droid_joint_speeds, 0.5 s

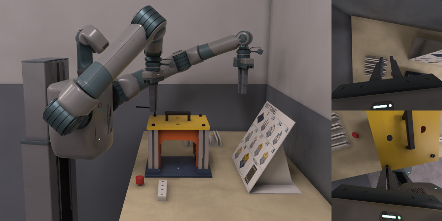R joints 139 -13 -92 103 -44 69 116, 276 208 239, 0 0 -100, -17 -99 0, 5. L joints 119 52 -100 62 99 -109 39, 645 541 278, 0 0 -100, 50 -87 0, 24. Torso joints 553. Base. Camera 720 -1487 580, -22 96 -20, 97 22 0

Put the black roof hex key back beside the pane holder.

[-0.01, 0.01, 0.04, -0.03, 0.00, 0.06, -0.10, 1.00, 0.00, 0.00, 0.00, 0.00, 0.00, 0.00, 0.00, 0.81, 0.000, 0.000, 0.000, 0.000]
